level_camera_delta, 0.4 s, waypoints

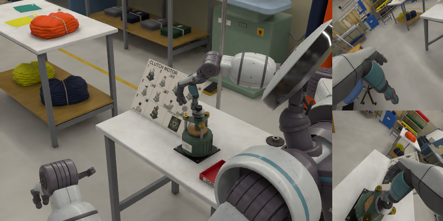R 97 921 1684, 1 100 -1, -68 2 73, 47, tips 25 23 154, 34 91 154, 9 91 155. L -350 923 981, 0 100 0, 69 0 -73, 119, tips 21 14 152, 30 -130 154, 6 -130 154. Base. Camera 1924, 0 49 87, 100 0 0

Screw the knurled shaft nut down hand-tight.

R534501514501500500495t493504500i500500500m500500500 L501499501
